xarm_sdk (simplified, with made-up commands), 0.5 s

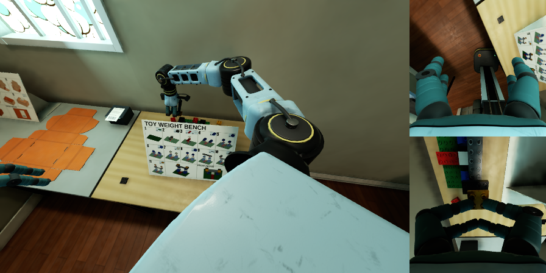R 557 -387 952, -1 0 -100, -49 87 0, 12, tips 19 -13 109, 19 15 110, -19 6 108, -19 -5 107. L 458 152 1182, 0 0 -100, 0 -100 0, 112, tips 19 66 131, 19 -66 131, -19 -66 131, -19 66 131. Base. Head -52 54. Camera 100 -59 1484, 36 -46 -81, -79 -62 0
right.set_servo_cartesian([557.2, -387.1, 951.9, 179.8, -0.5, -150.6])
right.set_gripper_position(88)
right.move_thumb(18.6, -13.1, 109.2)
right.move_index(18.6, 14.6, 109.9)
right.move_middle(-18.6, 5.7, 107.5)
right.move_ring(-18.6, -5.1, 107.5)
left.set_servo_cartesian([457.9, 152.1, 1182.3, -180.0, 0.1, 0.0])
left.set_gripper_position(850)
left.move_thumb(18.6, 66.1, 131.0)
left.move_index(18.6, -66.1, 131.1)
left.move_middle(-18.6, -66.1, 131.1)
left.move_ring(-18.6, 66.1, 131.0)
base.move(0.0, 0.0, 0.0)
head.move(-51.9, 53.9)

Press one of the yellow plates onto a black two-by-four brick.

right.set_servo_cartesian([560.0, -394.2, 899.0, 180.3, -0.4, -151.3])
right.set_gripper_position(0)
right.move_thumb(18.6, -5.9, 104.8)
right.move_index(18.6, 1.5, 100.7)
right.move_middle(-18.6, -2.1, 101.6)
right.move_ring(-18.6, 2.6, 101.6)
left.set_servo_cartesian([457.8, 152.3, 1182.3, -180.0, 0.1, 0.0])
base.move(0.0, 0.1, 0.0)
head.move(-51.8, 53.9)
